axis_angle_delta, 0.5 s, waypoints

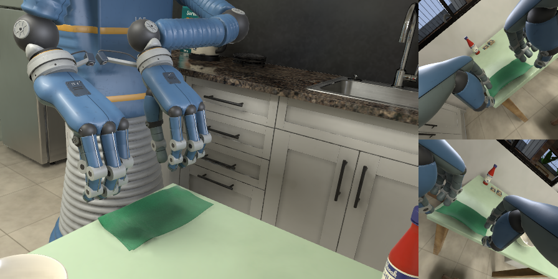R 573 -522 84, 7 -1 -100, 100 -3 7, 30, tips 26 47 198, 37 103 200, 7 103 199, -22 103 194. L 580 -327 83, 7 -1 -100, -98 20 -7, 30, tips 26 -47 198, 37 -103 200, 7 -103 200, -22 -103 194. Camera 1113 -948 424, -53 78 -33, 81 58 8

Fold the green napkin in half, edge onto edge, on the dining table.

right position: -2.8 0.1 5.6; rotation: -0.03 -1.00 -0.01 9.7; gripper: 3.0; thumb: 0.0 0.0 0.0; middle: 0.0 0.1 0.0; ring: 0.0 -0.1 0.0
left position: -2.8 0.1 5.7; rotation: 0.01 -1.00 0.01 9.7
